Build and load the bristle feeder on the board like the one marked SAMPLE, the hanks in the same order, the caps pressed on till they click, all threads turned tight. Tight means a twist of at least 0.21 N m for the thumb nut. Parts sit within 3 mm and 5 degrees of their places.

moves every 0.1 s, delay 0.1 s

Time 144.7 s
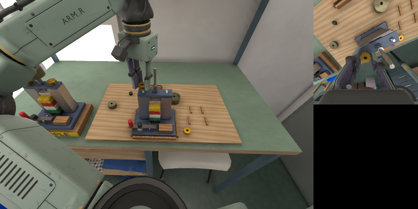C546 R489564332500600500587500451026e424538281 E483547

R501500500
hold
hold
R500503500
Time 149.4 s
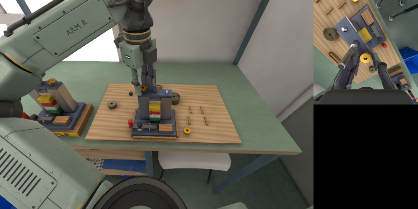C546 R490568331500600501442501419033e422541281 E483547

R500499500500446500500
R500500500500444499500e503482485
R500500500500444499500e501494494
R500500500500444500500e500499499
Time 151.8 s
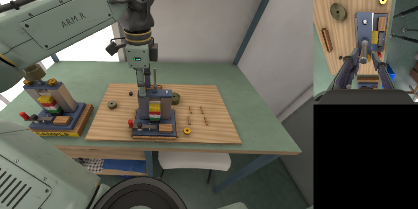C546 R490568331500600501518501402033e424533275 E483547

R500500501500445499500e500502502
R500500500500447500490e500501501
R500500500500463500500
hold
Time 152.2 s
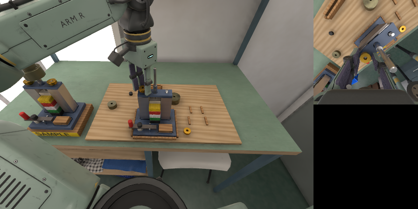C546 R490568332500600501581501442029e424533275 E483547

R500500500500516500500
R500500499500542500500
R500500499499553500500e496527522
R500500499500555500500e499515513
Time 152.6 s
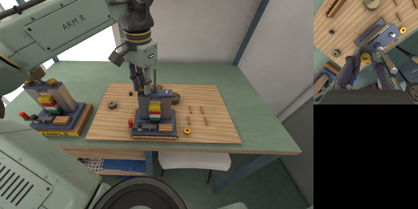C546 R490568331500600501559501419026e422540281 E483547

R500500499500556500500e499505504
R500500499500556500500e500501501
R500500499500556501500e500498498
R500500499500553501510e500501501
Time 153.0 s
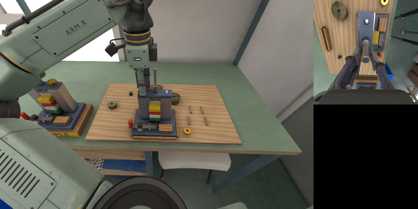C546 R490568332501600501479501402026e422542282 E483547

R500500499500537500507e500504503
R500500500500516500500e500498498
R500500500500484500500e502483487
R500500500500458500500
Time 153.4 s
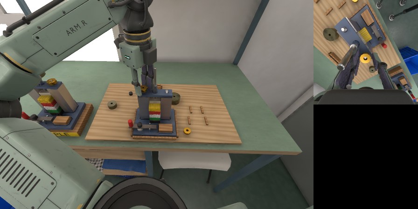C546 R490568331500600501442501418033e423539280 E483547

R500500500500447499500
R500500500500445499500e503487489
R500500500500444500500e501496497
R501500501500444500500e500502503
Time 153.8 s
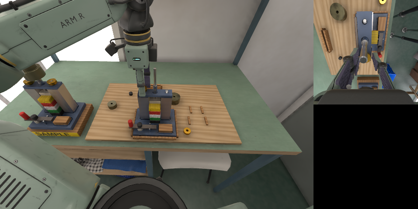C546 R490568331500600501517501401033e424533275 E483547

R501500501500445499500e500501501
R500500500500447499490e500499499
R499499500500462500500
R500500500
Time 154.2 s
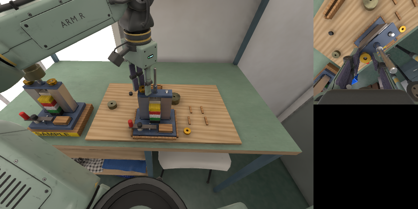C546 R490568332500600501582500442029e424533275 E483547

R501500500500516500500
R501500500500542500500
R500500499500555500500e495531524
R500500499500556500500e498517513
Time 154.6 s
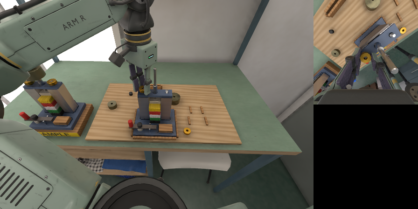C546 R490568332500600501559501419026e422541281 E483547

R500500499500557500500e500503502
R500500499500557500500e500498498
R500500499500556501500e500502502
R500500499500552501500e500502502
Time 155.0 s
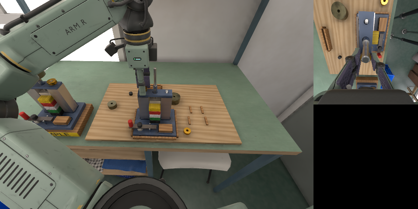C546 R490568332500600501479501402026e422542282 E483547

R500500499500532500500
R500500499500513500500
hold
Re500497498
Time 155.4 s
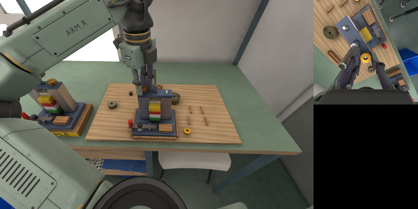C546 R490568331500600501443501418026e422543283 E483547

hold
hold
R500500499500504500507
hold
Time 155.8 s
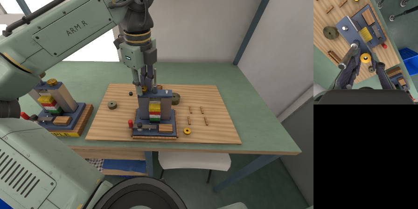C546 R490568332500600501442501418026e422543282 E483547

R500500499500483500500
R500500500500458499500e503477481
R500500500500446499500
R500499500500446500500e505481486
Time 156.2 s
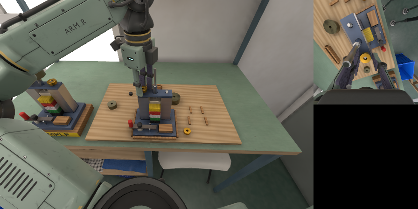C546 R490568331500600501476501403033e423535276 E483547

R501500501500444500500e502494497
R501500501500445499500e500501501
R500500500500444499500e500498498
R500500500500447499490e501497497
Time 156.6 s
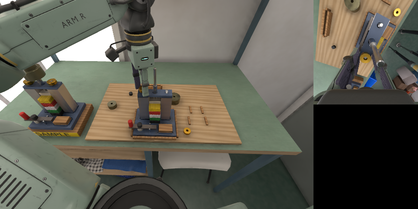C546 R490568332500600501555501416033e424533275 E483547

R500500500500463500500
R500500500500484500500e499505504
R500499500500516500500
R500500500500542500500
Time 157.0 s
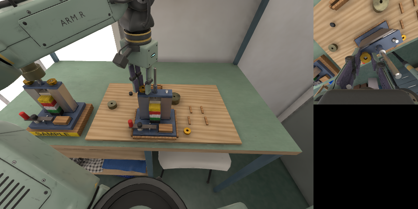C546 R490568332500600501584501445027e423536277 E483547

R500500499500553500500e497523519
R500500499500556500500e499508506
R500500499500556500500e500501501
R500500499500556501500e500502502
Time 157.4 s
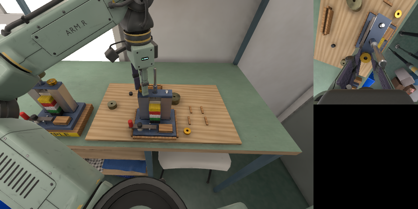C546 R490568332500600501520501402026e422542282 E483547

R500500499500556501500e500503503
R500500499500552500510e500499499
R500500499500536500507e500499499
R500500500500515500500
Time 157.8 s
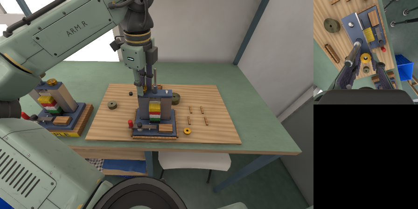C546 R490569331500600501446501416031e422542282 E483547

R500500501500485500500e502489492
R500500500500458500500
R500499499500446500500
R501499500500446499500e504483486
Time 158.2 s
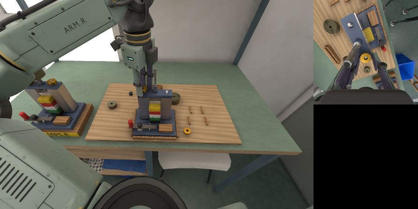C546 R490568331500600501476501403033e423535276 E483547

R500500501500445499500e502494495
R500500501500444499500e500502502
R500500500500444499500e500502503
R500500500500447500490e501497498
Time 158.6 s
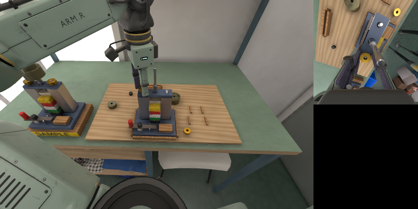C546 R490568332500600501556501417033e424534275 E483547

R500500500500464500500e501498499
R500500500500485500500
R500500500500516500500
R501500500500542500500
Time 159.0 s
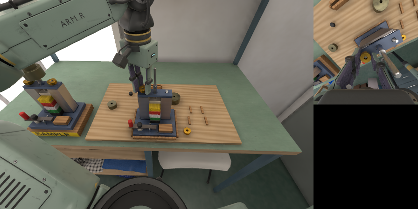C546 R490568332500600501584501445027e423535276 E483547

R501500500500554500500e496527522
R501500500500556500500e498513510
R501500499500557500500e499506504
R500500499500556500500e500500500
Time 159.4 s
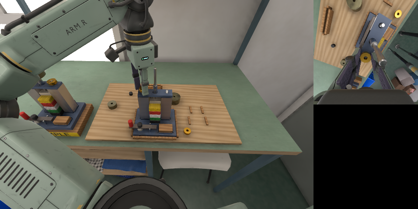C546 R490568332500600501521501402026e422542282 E483547

R500500499500556501500e500499499
R500500499500554501510e500497497
R500500499500538500507e501498499
R501500500500516500500
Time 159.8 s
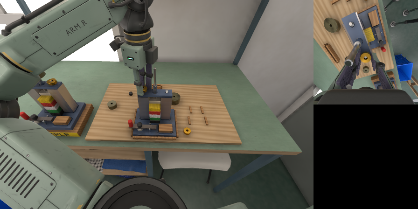C546 R490568331500600501446501416030e422541281 E483547

R501500500500485500500e501489492
R500500500500458500500
R500500500500446500500e503479482
R500500500500445499500e503487489
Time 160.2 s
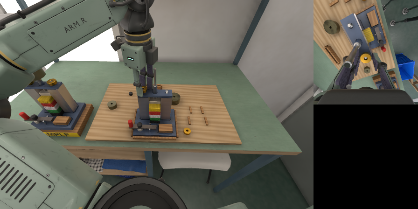C546 R490568331500600501475501403033e423535277 E483547

R500500501500444499500e502493494
R500500500500445500500e501499500
R500500500500444500500e499503502
R500500501500448499490e500501500
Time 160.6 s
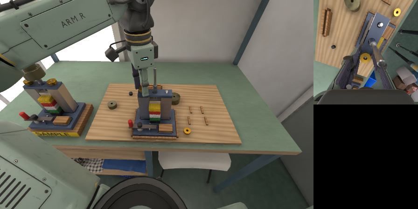C546 R490568331500600501556501417033e424534276 E483547

R500500501500464499500
R500500500500484500500
R500500499500516500500
R500500499500542500500
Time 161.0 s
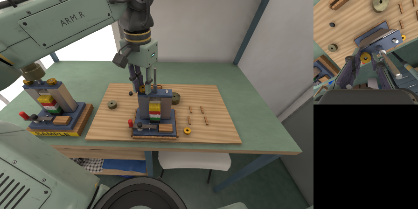C546 R490568332500600501584500445026e423534276 E483547

R500500499500554500500e495531526
R500500499500557501500e498517515
R500500499500555501500e500501501
R500500499500555500500e500498498
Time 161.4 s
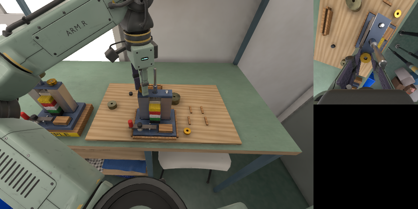C546 R490568332500600501520501402026e422542282 E483547

R500500499500555500500e500501500
R500500499500553500510e500502501
R500500500500537500507e500502501
Re500496497
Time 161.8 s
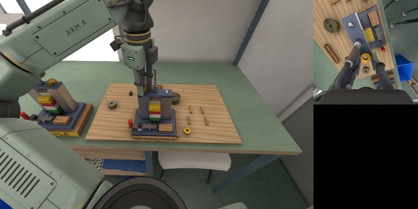C546 R490568331500600500445501416030e422542282 E483547

R500500500500484500500e502483487
R500500499500458500500
R500500500500446500500
R500499501500444500500e503487490
